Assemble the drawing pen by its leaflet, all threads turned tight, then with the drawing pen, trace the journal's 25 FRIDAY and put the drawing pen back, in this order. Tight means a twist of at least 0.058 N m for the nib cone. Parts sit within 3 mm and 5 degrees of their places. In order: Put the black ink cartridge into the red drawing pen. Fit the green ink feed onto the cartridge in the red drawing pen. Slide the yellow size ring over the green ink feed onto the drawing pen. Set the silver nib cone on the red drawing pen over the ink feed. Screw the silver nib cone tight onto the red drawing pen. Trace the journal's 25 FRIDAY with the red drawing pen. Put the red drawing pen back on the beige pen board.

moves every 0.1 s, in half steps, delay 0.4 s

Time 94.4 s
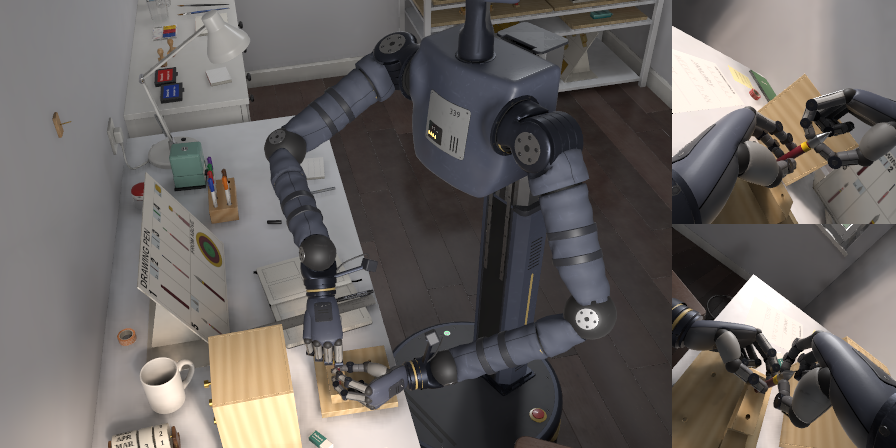C538 R479785503500600494505494400001t517534606i520557608m506544569r490541563l478540557e456723606 L481793502409500542542500591006t515466624i526445625m502445625r490458557l480462554e601755498

Rt499498499i501504499
Rt495499499i505501499
Rt491501500i509498500
Rt490502500i509496500
Rt493503500i505496500
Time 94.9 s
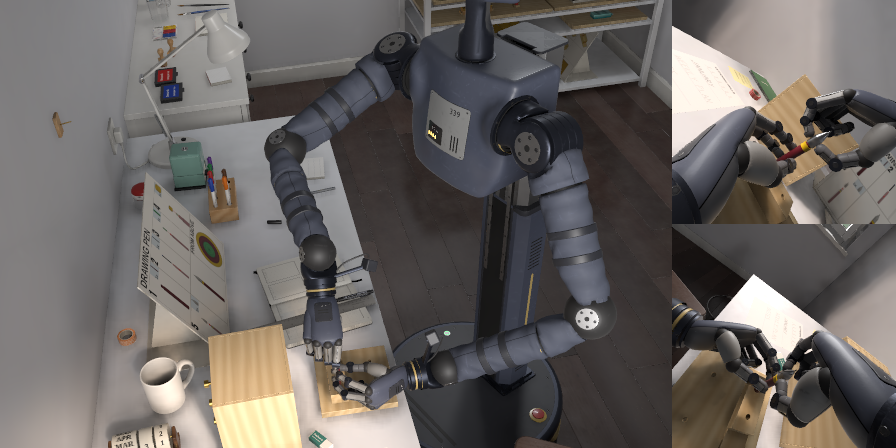C538 R479785503500600494505494400006t519532606i518562608m506544569r490541563l478540557e456723606 L481793502409500542542500591006t515466624i526445625m502445625r490458557l480462554e601755498

Rt499505500i500494499
Rt504507499i496492498
Rt506508498i495492497
Rt505505499
Rt506504498i496495497
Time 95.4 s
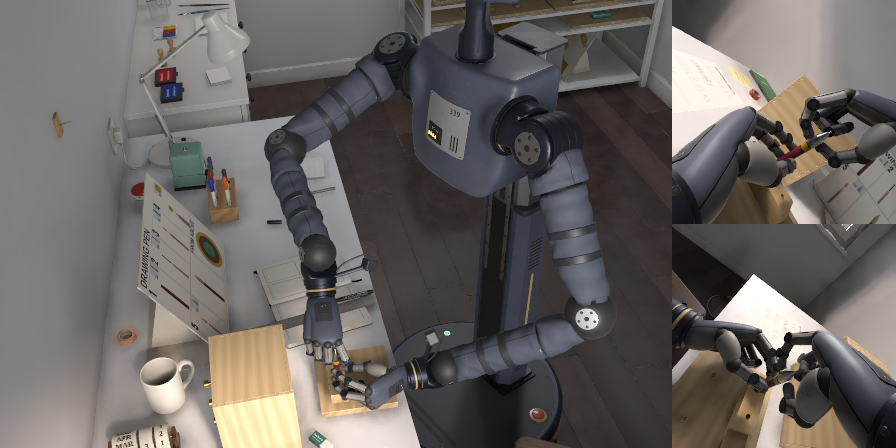C538 R479785503500600494505494400000t509536606i527556607m506544569r490541563l478540557e456723606 L481793502409500542542500591006t515466624i526445625m502445625r490458557l480462554e601755498

Ri496495497
Rt506505497i495495497
Rt506505497
Rt506506496i496495496
R500502503t506506496
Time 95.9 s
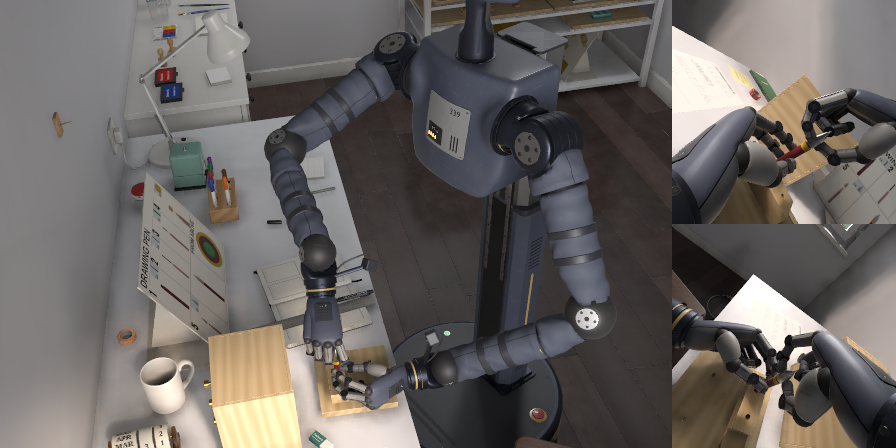C538 R479785503500600494505494400000t512536607i525555608m506544569r490541563l478540557e456723606 L481793502409500542542500591006t515466624i526445625m502445625r490458557l480462554e601755498

Rt505507496
Ri500494497
R500500500t501499500i499501500
Rt501498500i499504500
Rt500497500i499505500
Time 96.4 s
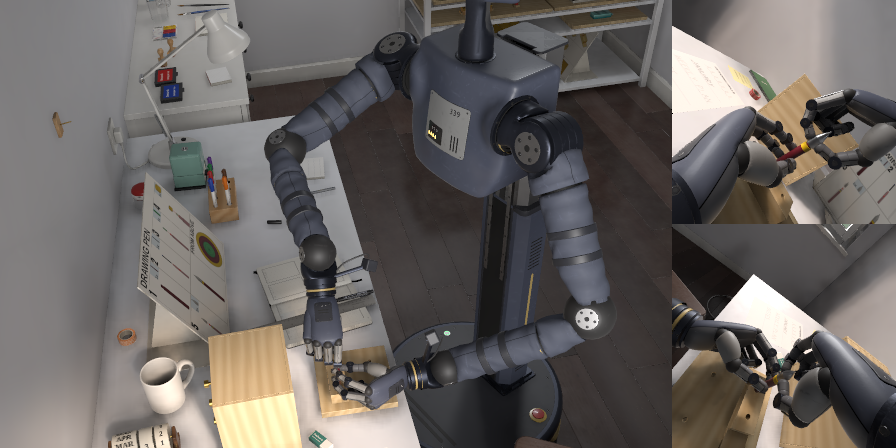C538 R479785503500600494505494400001t518534606i519557608m506544569r490541563l478540557e456723606 L481793502409500542542500591006t515466624i526445625m502445625r490458557l480462554e601755498

Rt497499500i503503500
Rt492500500i507500500
Rt490502500i510497500
Rt492502500i507496500
Rt497504499i502495499
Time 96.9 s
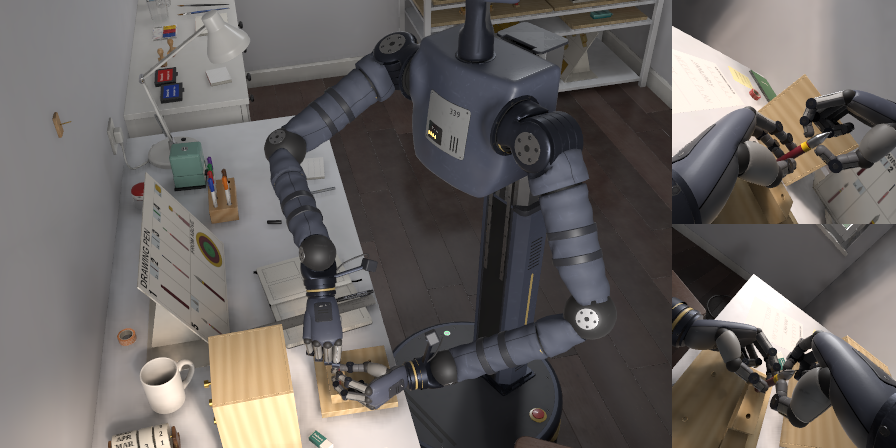C538 R479785503500600494505494400006t518532606i519562608m506544569r490541563l478540557e456723606 L481793502409500542542500591006t515466624i526445625m502445625r490458557l480462554e601755498

Rt502506499i497493498
Rt505508498i495491497
Rt506506499
Rt506505498
Ri496495497
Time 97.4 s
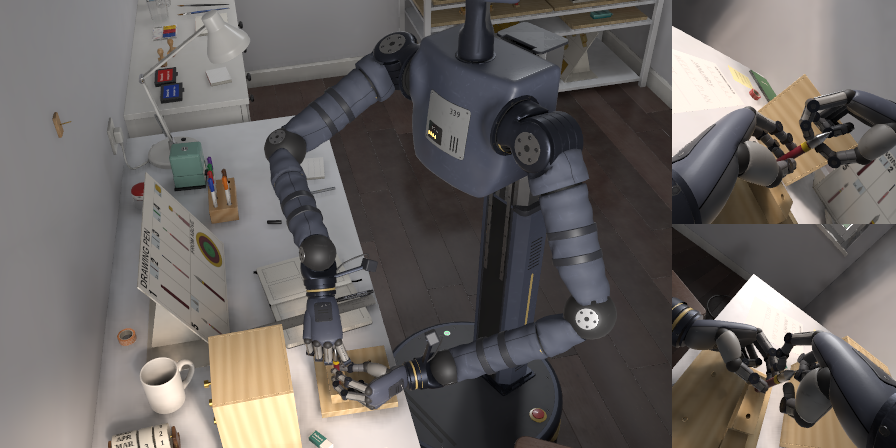C538 R479785503500600494505494400000t509536606i527556607m506544569r490541563l478540557e456723606 L481793502409500542542500591006t515466624i526445625m502445625r490458557l480462554e601755498

Rt506504497
Rt506505497i495495496
Rt506505497i496495496
Rt506506496
Rt505506496i498494496
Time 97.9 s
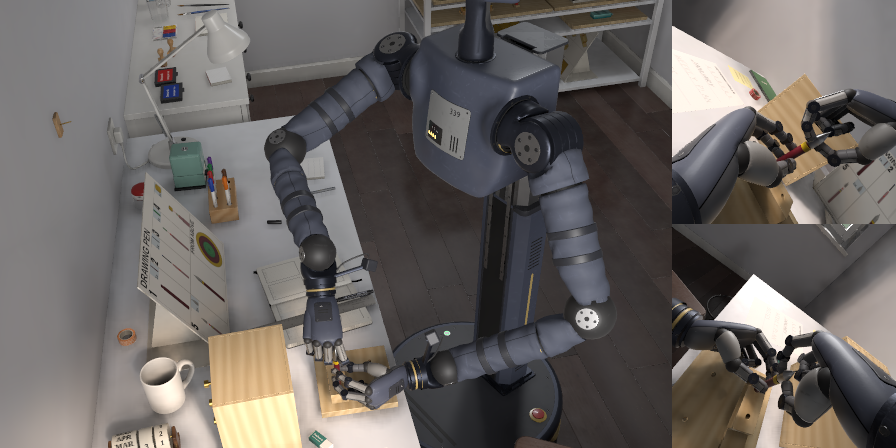C538 R479785503500600494505494400000t512536607i524556609m506544569r490541563l478540557e456723606 L481793502409500542542500591006t515466624i526445625m502445625r490458557l480462554e601755498

Rt504507497i499494497
Rt502499500i499500500
Ri500503500
Rt501498499i499505499
Rt499498499i502504499
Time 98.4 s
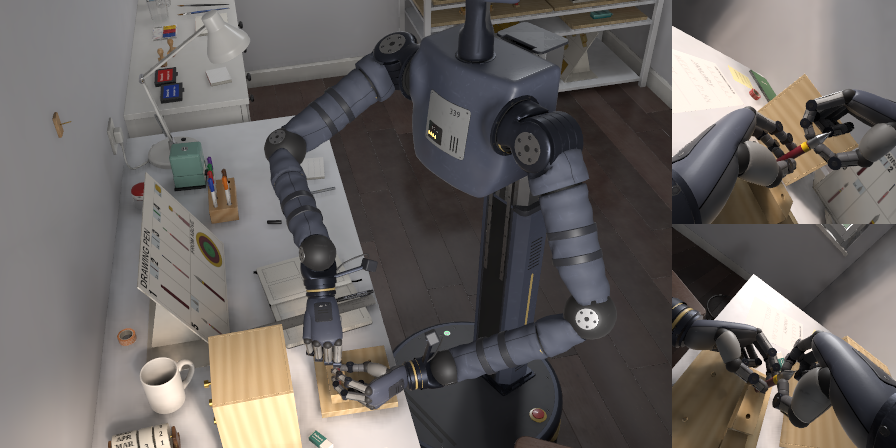C538 R479785503500600494505494400001t518534606i518557608m506544569r490541563l478540557e456723606 L481793502409500542542500591006t515466624i526445625m502445625r490458557l480462554e601755498

Rt494499500i505501500
R500500500t490501500i509498500
Rt490502500i509496500
Rt494503500i504495500
Rt500505500i499494499
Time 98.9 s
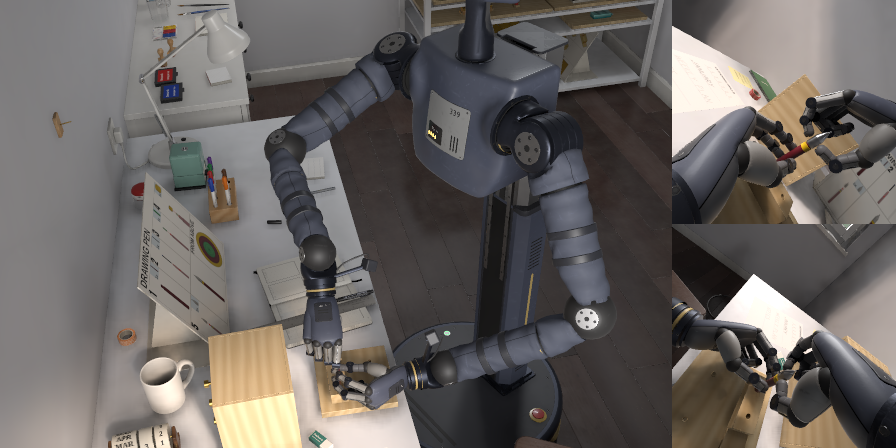C538 R479785503500600494505494400006t517532606i520562608m506544569r490541563l478540557e456723606 L481793502409500542542500591006t515466624i526445625m502445625r490458557l480462554e601755498

Rt505508499i496492498
Rt506508498i496492497
Rt505505499i496495498
Rt506504498i496495497
Rt506504497i495495496
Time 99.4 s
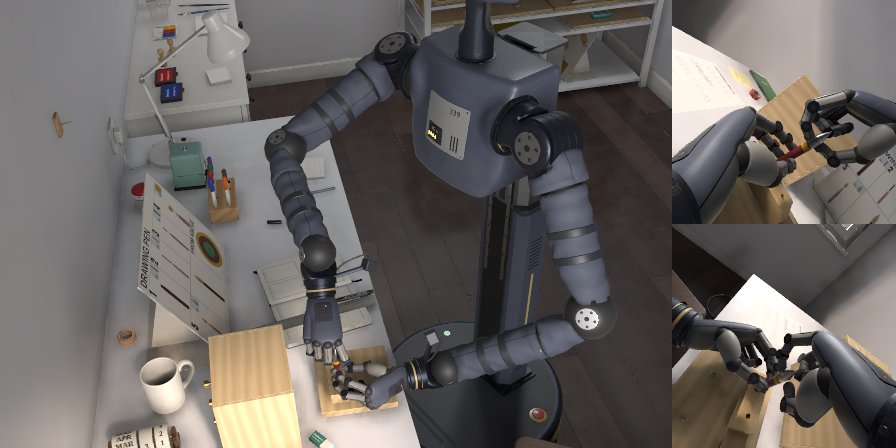C538 R479785503500600494505494400000t509537606i527555607m506544569r490541563l478540557e456723606 L481793502409500542542500591006t515466624i526445625m502445625r490458557l480462554e601755498

Rt506505497i496495496
Rt506505496i496495496
Rt506506496
Rt506506496i498494496
hold
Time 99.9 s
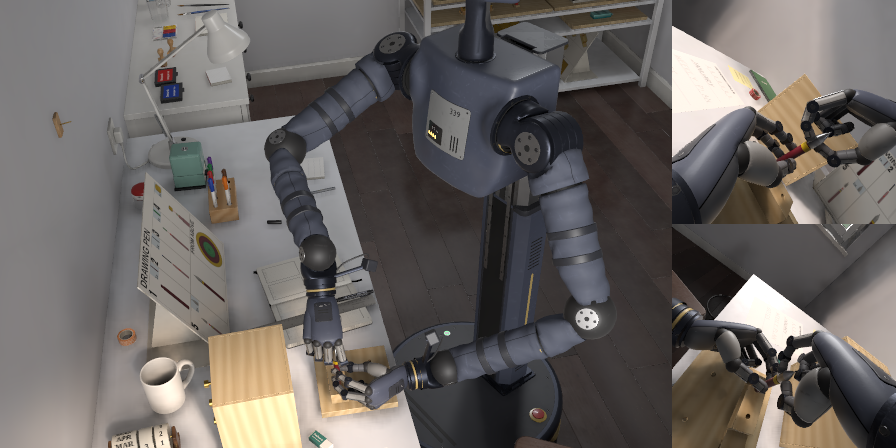C538 R479785503500600494505494400000t513535607i523556609m506544569r490541563l478540557e456723606 L481793502409500542542500591006t515466624i526445625m502445625r490458557l480462554e601755498

Ri499494497
Rt501499500i498502500
Rt501498500i499505500
Rt500497500
Rt496499500i504502500
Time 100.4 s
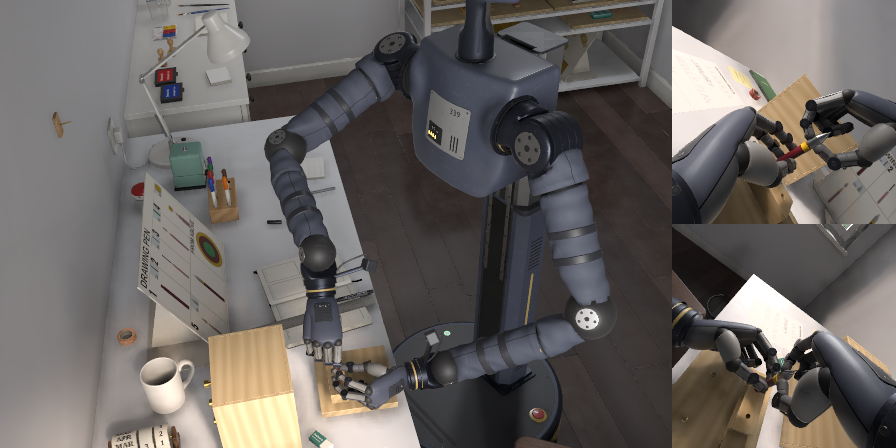C538 R479785503500600494505494400001t519534606i519557608m506544569r490541563l478540557e456723606 L481793502409500542542500591006t515466624i526445625m502445625r490458557l480462554e601755498

Rt492500500i508499500
R500500500t490502500i510497500
Rt492503500i506496500
Rt498504500i501494499
Rt503507499i497492498
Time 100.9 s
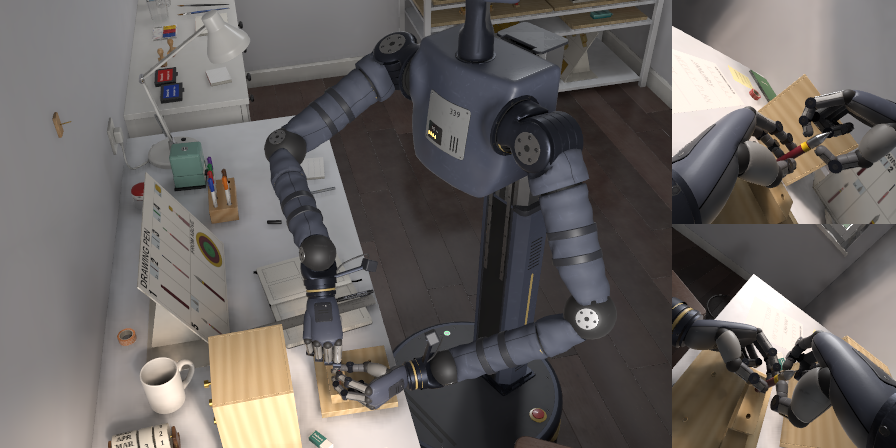C538 R479785503500600494505494400006t515532606i522562608m506544569r490541563l478540557e456723606 L481793502409500542542500591006t515466624i526445625m502445625r490458557l480462554e601755498

Rt506508498i495492497
Rt506505498
hold
hold
Rt505505497i496495496
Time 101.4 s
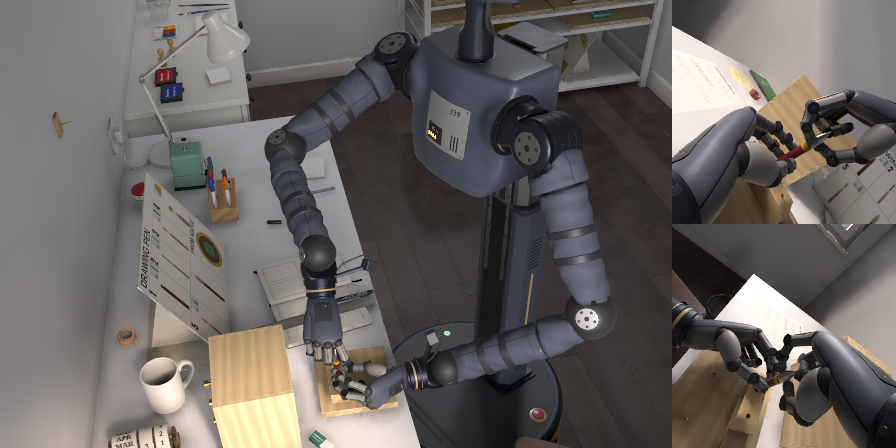C538 R479785503500600494505494400000t510537606i527555608m506544569r490541563l478540557e456723606 L481793502409500542542500591006t515466624i526445625m502445625r490458557l480462554e601755498

Rt506505497
Rt506505496i495495496
Rt506506496
Rt505506497
Ri500494497
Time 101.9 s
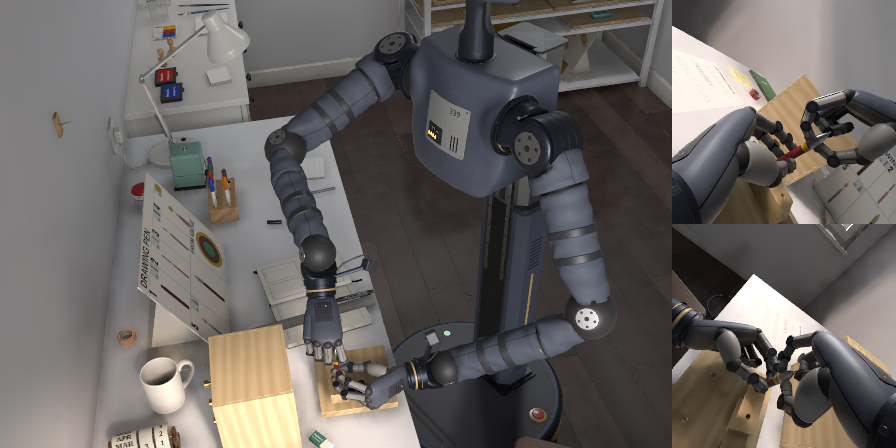C538 R479785503500600494505494400000t513535607i523556609m506544569r490541563l478540557e456723606 L481793502409500542542500591006t515466624i526445625m502445625r490458557l480462554e601755498

Rt501499500i499501500
Rt502498499i499504499
Rt501498499i499505499
Rt498499500i502503500
Rt493500500i506500500
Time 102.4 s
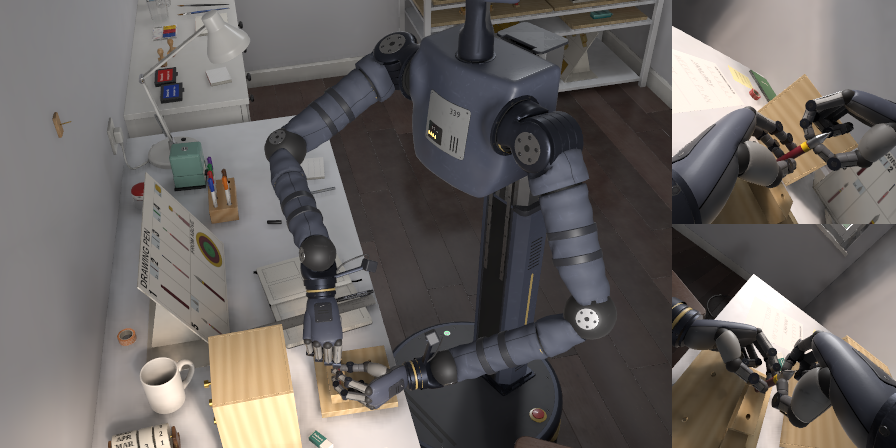C538 R479785503500600494505494400002t518534606i519557608m506544569r490541563l478540557e456723606 L481793502409500542542500591006t515466624i526445625m502445625r490458557l480462554e601755498

Rt489501500i509497500
Rt490502500i508496500
Rt495503500i503495500
Rt502506499i499494498
Rt506508498i496492497
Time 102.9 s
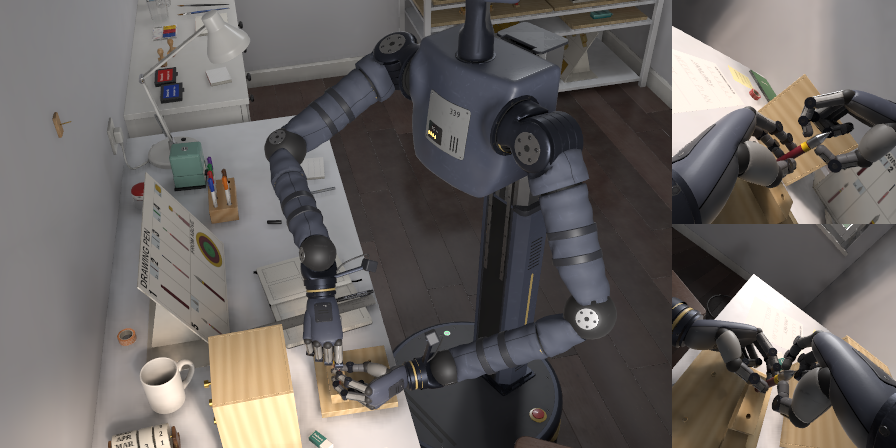C538 R479785503500600494505494400005t513532606i524561608m506544569r490541563l478540557e456723606 L481793502409500542542500591006t515466624i526445625m502445625r490458557l480462554e601755498

Rt507506499i496494498
Ri496495498
hold
Rt505505497i496495496
Rt506505497
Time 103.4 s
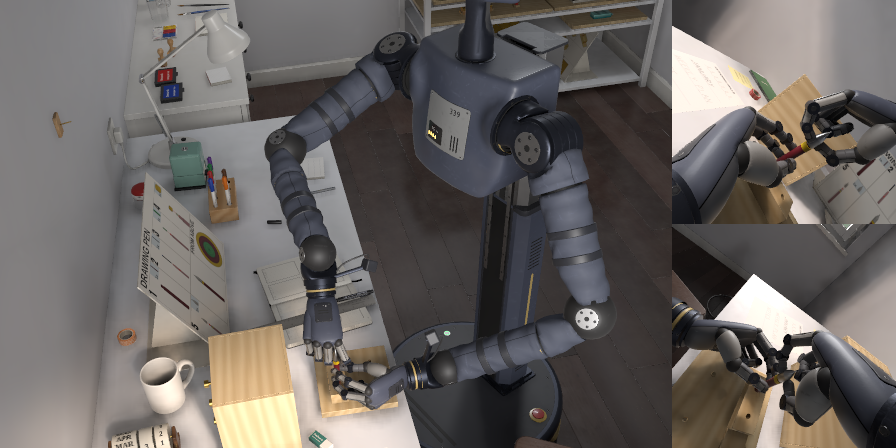C538 R479785503500600494505494400000t510537606i527555608m506544569r490541563l478540557e456723606 L481793502409500542542500591006t515466624i526445625m502445625r490458557l480462554e601755498

Rt507505497i496495497
Ri496494497
Rt506506497
hold
Rt502499499i499500499
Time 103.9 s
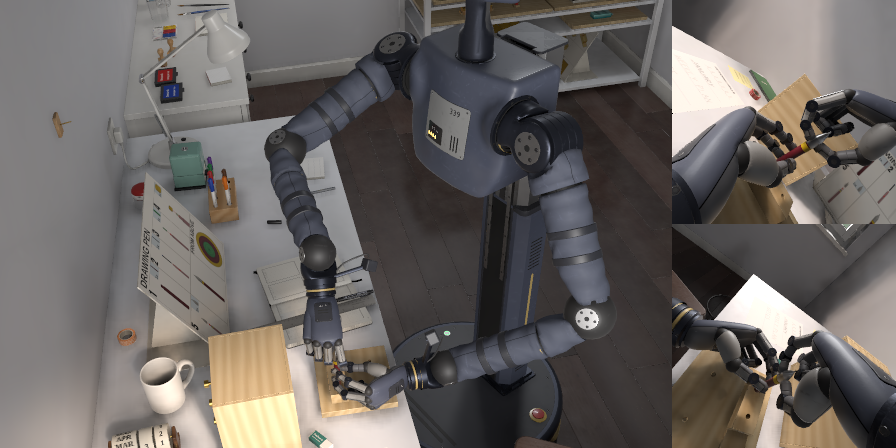C538 R479785503500600494505494400000t514535607i523557608m506544569r490541563l478540557e456723606 L481793502409500542542500591006t515466624i526445625m502445625r490458557l480462554e601755498

Ri499503499
Rt501498499i499505499
Rt499498500i500504500
Rt495499500i504501500
Rt491501500i509498500
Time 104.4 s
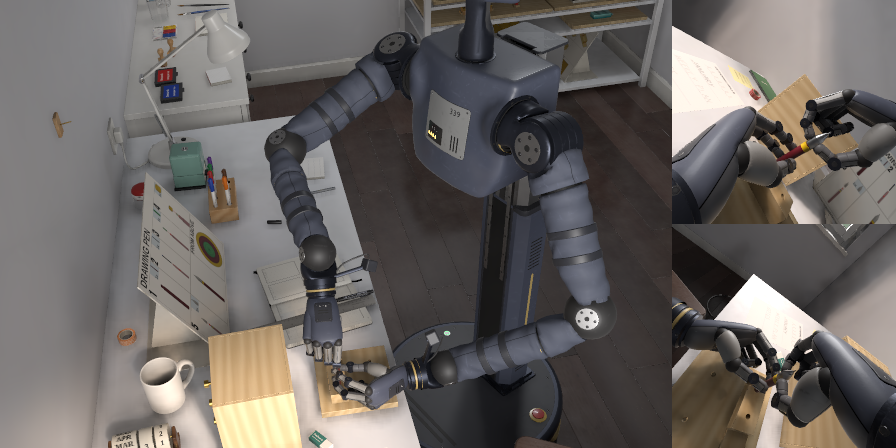C538 R479785503500600494505494400003t519533606i518559608m506544569r490541563l478540557e456723606 L481793502409500542542500591006t515466624i526445625m502445625r490458557l480462554e601755498

R500500500t490502500i510496500
Rt493503500i505496500
Rt499505499i500494499
Rt504507499i496492498
Rt506508498i495492497
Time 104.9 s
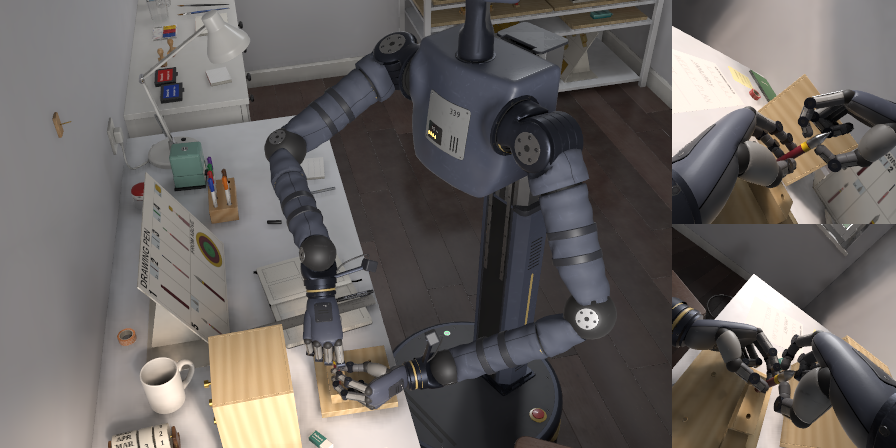C538 R479785503500600494505494400004t511533606i527560608m506544569r490541563l478540557e456723606 L481793502409500542542500591006t515466624i526445625m502445625r490458557l480462554e601755498

Rt506505499
Ri496495497
Rt506504498
Rt506505497i496495496
Rt506505497i496495496
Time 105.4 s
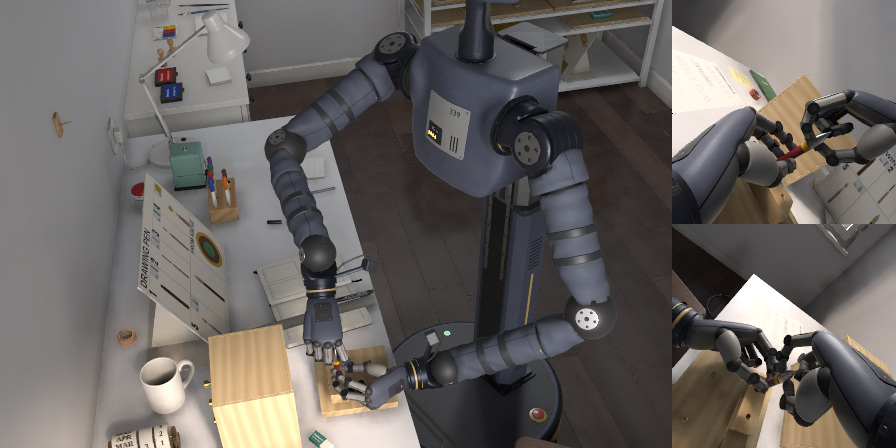C538 R479785503500600494505494400000t510537606i526555608m506544569r490541563l478540557e456723606 L481793502409500542542500591006t515466624i526445625m502445625r490458557l480462554e601755498

Rt506505496i496495496
Rt506506496i497494496
Rt505506497
Ri499494497
Rt502499500i499502500
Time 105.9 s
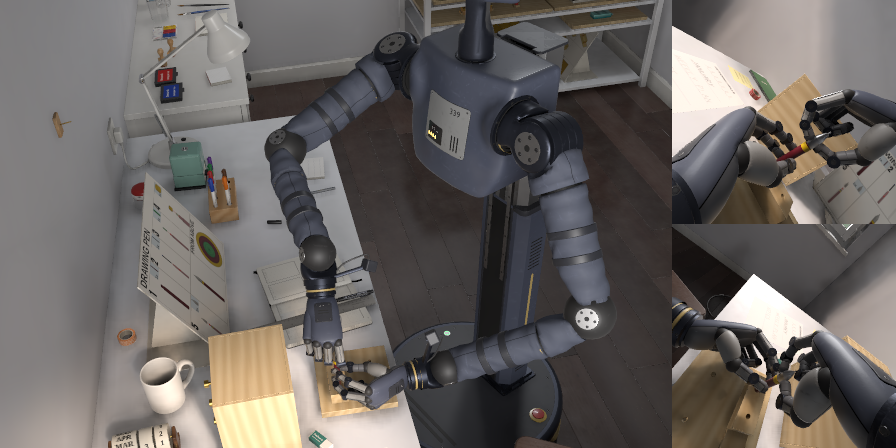C538 R479785503500600494505494400001t515535607i522557609m506544569r490541563l478540557e456723606 L481793502409500542542500591006t515466624i526445625m502445625r490458557l480462554e601755498

Rt501498499i499505499
Rt500498499
Rt497499500i503502500
Rt492500500i507499500
Rt490501500i510497500
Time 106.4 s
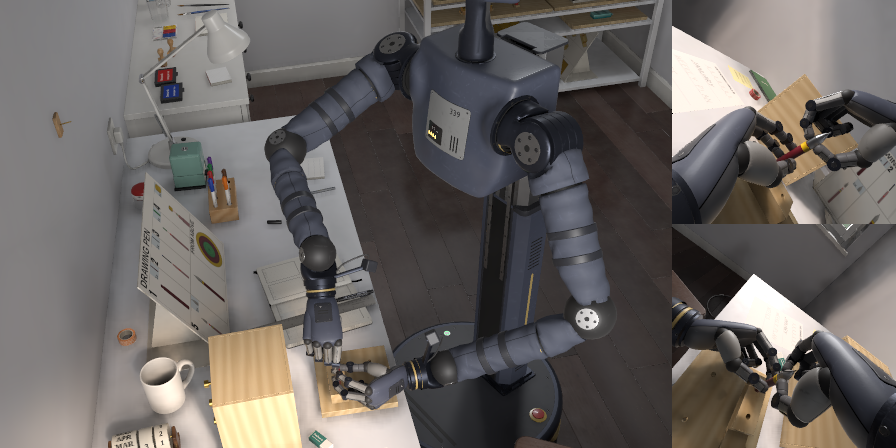C538 R479785503500600494505494400004t519533606i518559608m506544569r490541563l478540557e456723606 L481793502409500542542500591006t515466624i526445625m502445625r490458557l480462554e601755498

Rt492502500i507496500
Rt497504500i502495500
Rt502506499i497493498
Rt505508498i495492497
Rt506506499
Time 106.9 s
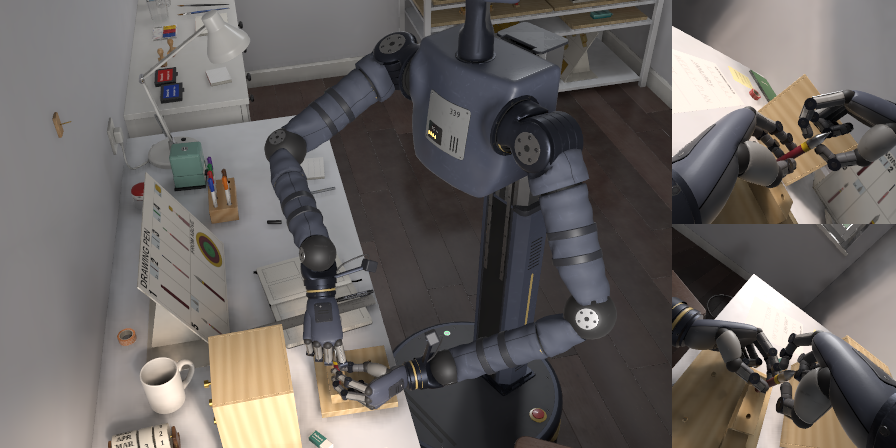C538 R479785503500600494505494400004t509533606i528559608m506544569r490541563l478540557e456723606 L481793502409500542542500591006t515466624i526445625m502445625r490458557l480462554e601755498

hold
Rt506505498
Rt506504497i496495496
Rt506504497i495495497
Rt506505497
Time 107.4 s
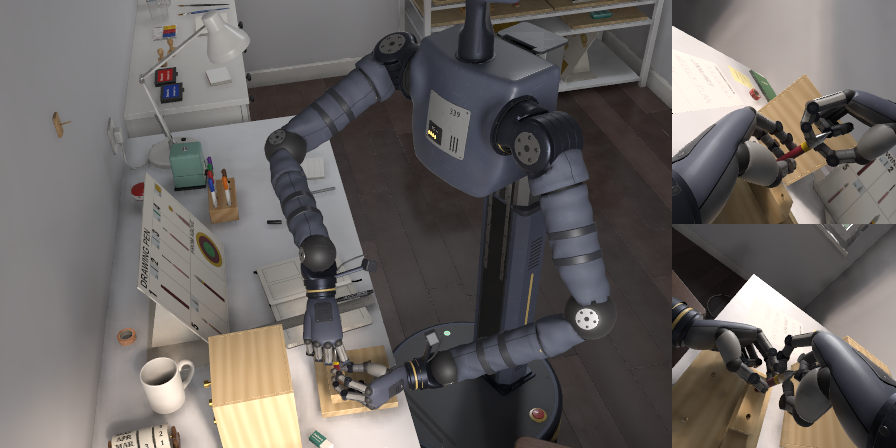C538 R479785503500600494505494400000t511537607i526555608m506544569r490541563l478540557e456723606 L481793502409500542542500591006t515466624i526445625m502445625r490458557l480462554e601755498

Rt506506497i497495497
Ri497494497
Rt504507497
Rt502500499i499501499
Rt502499499i500504499
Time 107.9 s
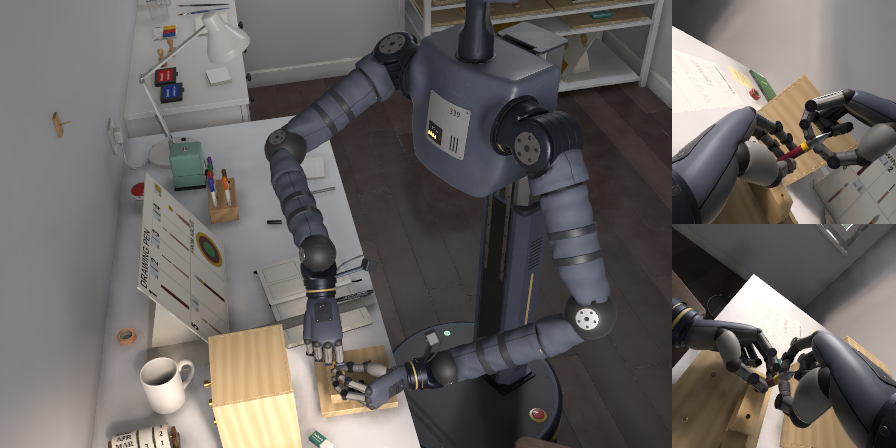C538 R479785503500600494505494400001t516534607i521557609m506544569r490541563l478540557e456723606 L481793502409500542542500591006t515466624i526445625m502445625r490458557l480462554e601755498

Rt501498499i499505499
Rt498498500i501503500
Rt494499500i506501500
Rt490501500i509498500
Rt490502500i509496500
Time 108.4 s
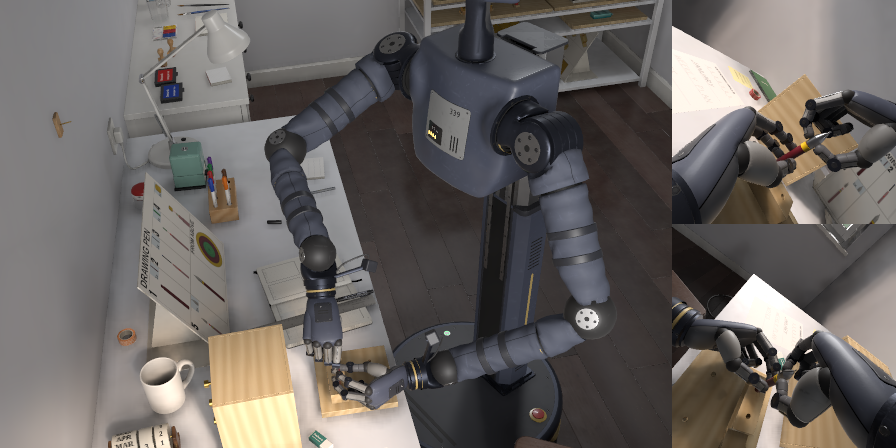C538 R479785503500600494505494400004t519533606i518561608m506544569r490541563l478540557e456723606 L481793502409500542542500591006t515466624i526445625m502445625r490458557l480462554e601755498

Rt494503500i504495500
Rt500505500i499494499
Rt505508498i496492497
Rt506508498i495492497
Rt505505499i496495498
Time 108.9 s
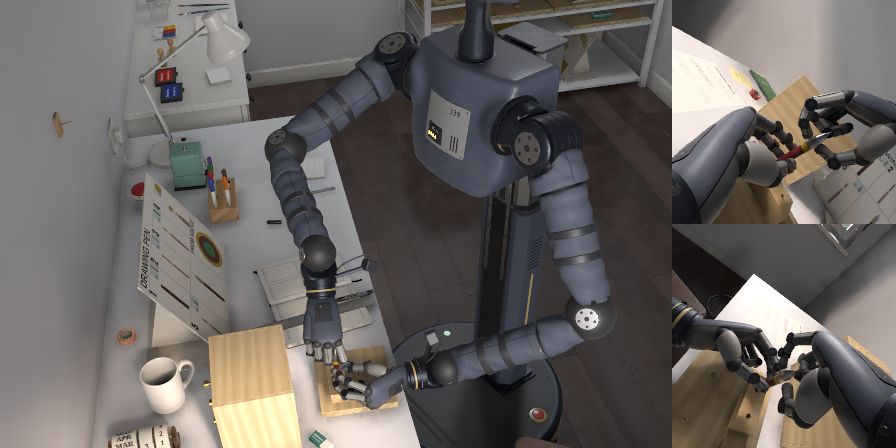C538 R479785503500600494505494400002t508534606i528558608m506544569r490541563l478540557e456723606 L481793502409500542542500591006t515466624i526445625m502445625r490458557l480462554e601755498

Rt506504498
hold
Rt506505497i496495497
Rt506505496i496495496
Rt506506496i496495496
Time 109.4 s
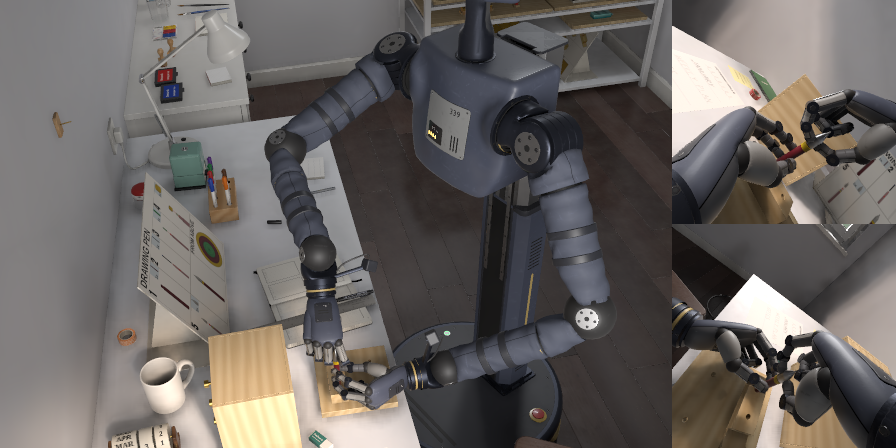C538 R479785503500600494505494400000t511536607i525556609m506544569r490541563l478540557e456723606 L481793502409500542542500591006t515466624i526445625m502445625r490458557l480462554e601755498

Rt506506496
Ri499494497
Rt504507497
Rt501499500i499502500
Rt501498500i499505500
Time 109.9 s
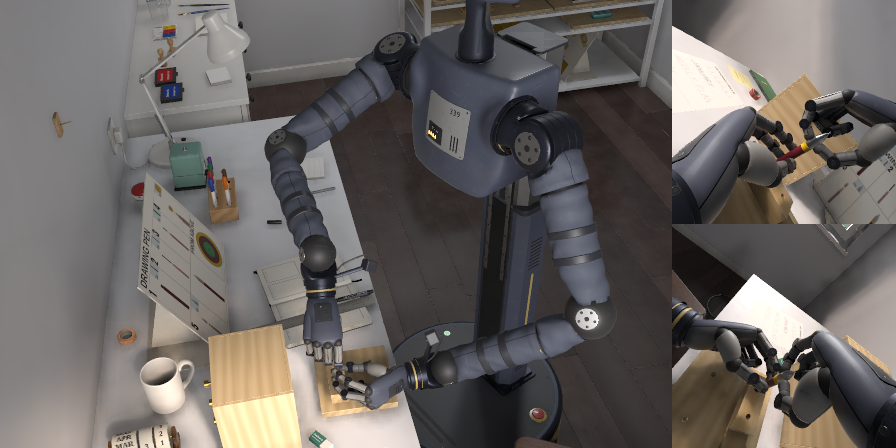C538 R479785503500600494505494400001t517534606i519557608m506544569r490541563l478540557e456723606 L481793502409500542542500591006t515466624i526445625m502445625r490458557l480462554e601755498

Rt499498499i500505499
Rt496499499i504502499
Rt492500500i508499500
R500500500t490501500i510496500
Rt492502500i506496500
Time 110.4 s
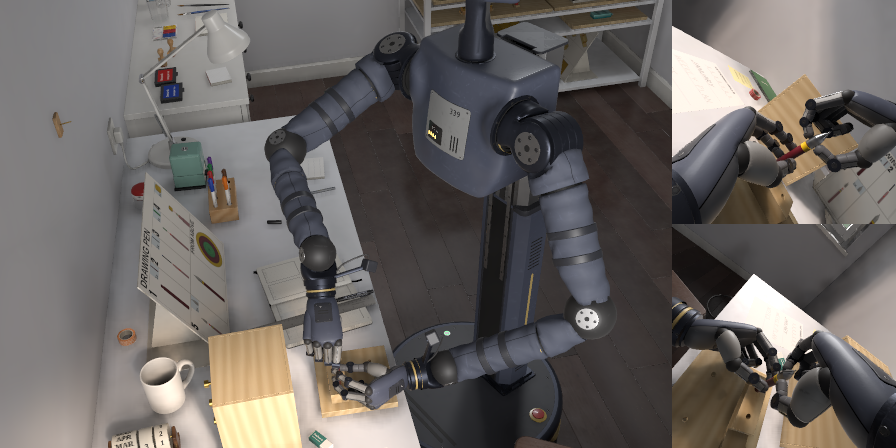C538 R479785503500600494505494400005t519533606i518561608m506544569r490541563l478540557e456723606 L481793502409500542542500591006t515466624i526445625m502445625r490458557l480462554e601755498

Rt498504500i501495499
Rt503507499i496493498
Rt506508498i495492497
Rt505505499i496494498
Rt506505498
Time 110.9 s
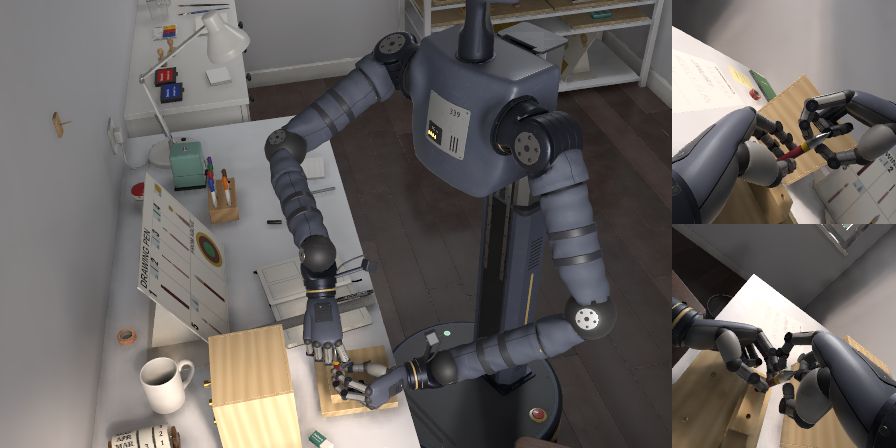C538 R479785503500600494505494400002t508534606i528558607m506544569r490541563l478540557e456723606 L481793502409500542542500591006t515466624i526445625m502445625r490458557l480462554e601755498

hold
Rt506505497i496495497
Rt506505497
Rt507505497i496495497
hold
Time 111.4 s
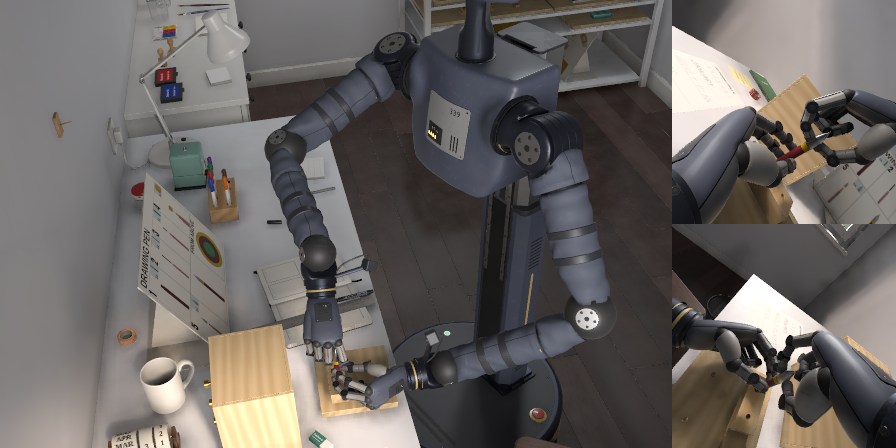C538 R479785503500600494505494400000t511536607i525555608m506544569r490541563l478540557e456723606 L481793502409500542542500591006t515466624i526445625m502445625r490458557l480462554e601755498

Rt505507497i498494497
hold
Rt502500499i499501499
Rt502498499i499504499
Ri499505499
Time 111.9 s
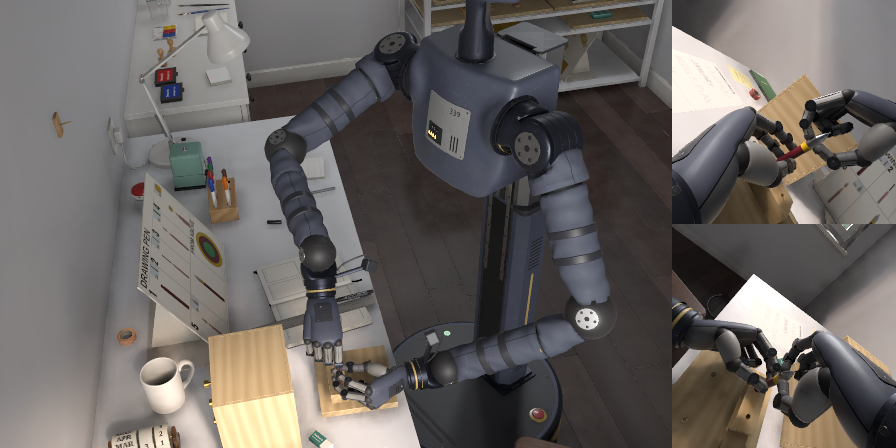C538 R479785503500600494505494400001t517534607i520557608m506544569r490541563l478540557e456723606 L481793502409500542542500591006t515466624i526445625m502445625r490458557l480462554e601755498

Rt498498500i502503500
Rt493500500i506500500
Rt489501500i509497500
Rt490502500i508496500
R500500500t495503500i503496500
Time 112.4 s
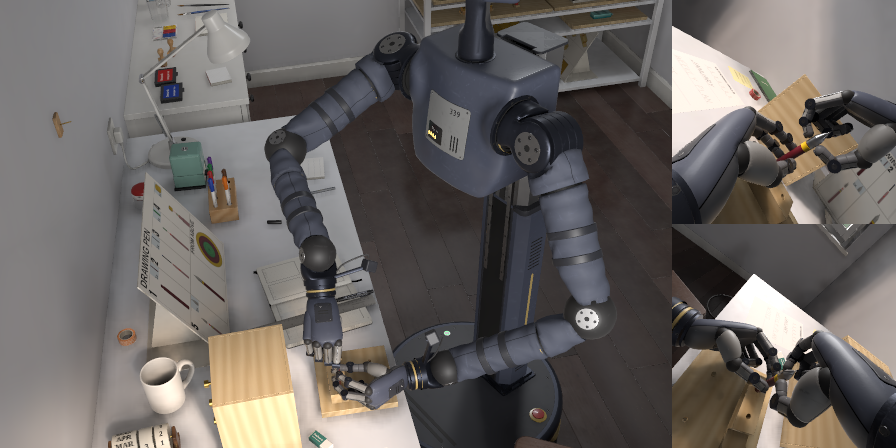C538 R479785503500600494505494400006t519532606i519562608m506544569r490541563l478540557e456723606 L481793502409500542542500591006t515466624i526445625m502445625r490458557l480462554e601755498

Rt501506499i498494499
Rt505508498i495492497
Rt507506499
hold
Rt506504498i497495497
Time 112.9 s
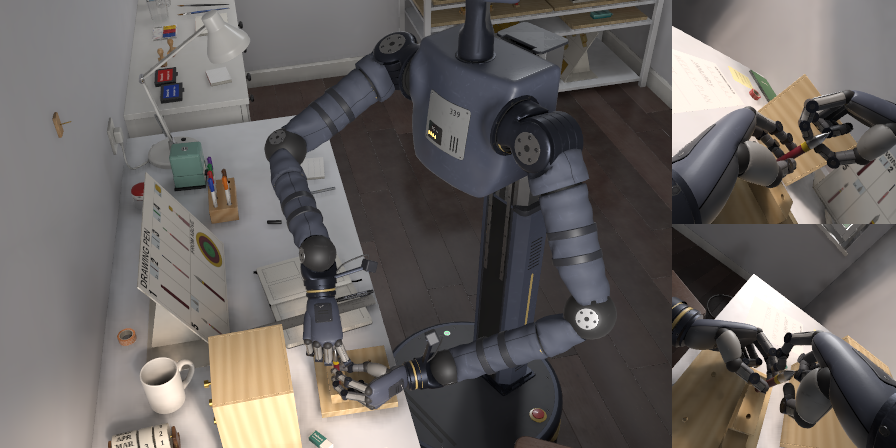C538 R479785503500600494505494400000t508535606i527556608m506544569r490541563l478540557e456723606 L481793502409500542542500591006t515466624i526445625m502445625r490458557l480462554e601755498

Rt506505497i496495497
Rt506505497
Rt506505497i496495497
Rt506506497i497495497
Rt506506496i497494496
